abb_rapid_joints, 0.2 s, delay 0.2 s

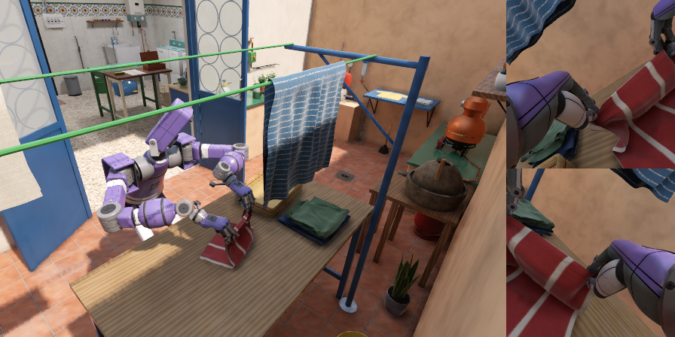R joints 124 39 -81 92 54 -43 39, 701 -57 129, 38 20 -90, 80 42 43, 0, tips 14 51 119, 23 61 126, 4 60 126, -12 52 122. L joints 127 46 -82 116 34 -80 76, 634 133 142, 42 3 -90, -90 -5 -43, 0, tips 17 -47 121, 23 -56 126, 6 -54 125, -12 -48 122. Torso joints 261. Base. Camera 1367 -690 995, -57 66 -50, 74 67 4
T_ROB_R: MoveAbsJ [124.1,38.5,-81.1,92.1,54.1,-43.0,38.8], vmax, fine, tool0;
T_ROB_R: g_MoveTo 0.0;
T_ROB_R: Set_thumb [14.2,51.0,119.1];
T_ROB_R: Set_index [22.6,60.5,126.1];
T_ROB_R: Set_middle [4.0,59.7,125.9];
T_ROB_R: Set_ring [-12.4,51.8,122.0];
T_ROB_L: MoveAbsJ [127.2,45.6,-82.3,116.0,34.1,-79.8,75.8], vmax, fine, tool0;
T_ROB_L: g_MoveTo 0.0;
T_ROB_L: Set_thumb [16.9,-47.0,121.3];
T_ROB_L: Set_index [23.0,-55.8,126.4];
T_ROB_L: Set_middle [5.5,-54.0,124.6];
T_ROB_L: Set_ring [-12.4,-48.3,121.8];
Set_torso [260.9];
Set_base [0.0,0.0,0.0];

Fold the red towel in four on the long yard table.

T_ROB_R: MoveAbsJ [123.4,41.8,-81.3,97.1,54.9,-44.7,38.8], vmax, fine, tool0;
T_ROB_R: Set_thumb [20.5,75.2,104.1];
T_ROB_R: Set_index [19.5,34.1,113.9];
T_ROB_R: Set_middle [4.9,45.9,118.9];
T_ROB_L: MoveAbsJ [126.9,45.2,-83.6,120.6,35.0,-84.5,80.0], vmax, fine, tool0;
T_ROB_L: Set_thumb [20.6,-77.4,102.3];
T_ROB_L: Set_index [18.7,-30.2,113.6];
T_ROB_L: Set_middle [4.6,-42.8,119.1];
T_ROB_L: Set_ring [-12.4,-48.8,121.7];
Set_base [-0.1,0.0,0.0];
